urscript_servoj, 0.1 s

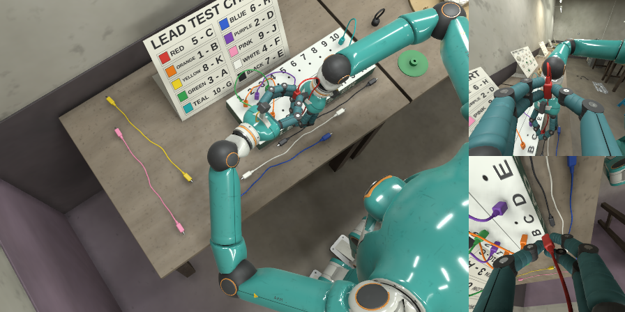R joints 84 63 -70 113 85 -63 -82, 471 -101 122, 15 34 -93, -88 48 3, 1, tips 0 -11 145, 12 12 148, -12 2 144. L joints 65 35 -20 99 112 -62 49, 469 -48 357, -10 -98 -14, -100 10 0, 9, tips 0 15 145, 12 -11 146, -12 -11 146. Torso joints 456. Base. Camera 267 413 1351, 21 -24 -95, -77 -63 0
servoj([1.4689, 1.1064, -1.2178, 1.9789, 1.4758, -1.0947, -1.4357]) # right
rq_move(253) # right
set_thumb([0.000, -0.011, 0.145]) # right
set_index([0.012, 0.012, 0.148]) # right
set_middle([-0.012, 0.002, 0.144]) # right
servoj([1.1273, 0.6035, -0.3549, 1.7242, 1.9582, -1.0893, 0.8528]) # left
rq_move(237) # left
set_thumb([0.000, 0.015, 0.145]) # left
set_index([0.012, -0.011, 0.146]) # left
set_middle([-0.012, -0.011, 0.146]) # left
set_torso([0.456])
set_base([0.000, 0.000, 0.0000])

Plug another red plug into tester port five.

servoj([1.5040, 1.1320, -1.1806, 1.9032, 1.6119, -1.1590, -1.5400]) # right
rq_move(255) # right
set_thumb([0.000, -0.002, 0.141]) # right
set_index([0.012, -0.003, 0.142]) # right
set_middle([-0.012, 0.001, 0.144]) # right
servoj([1.0768, 0.6257, -0.3795, 1.7917, 1.8600, -0.9954, 0.9146]) # left
rq_move(255) # left
set_thumb([0.000, 0.005, 0.142]) # left
set_index([0.012, -0.003, 0.143]) # left
set_middle([-0.012, -0.005, 0.144]) # left
set_base([0.000, 0.000, -0.0001])
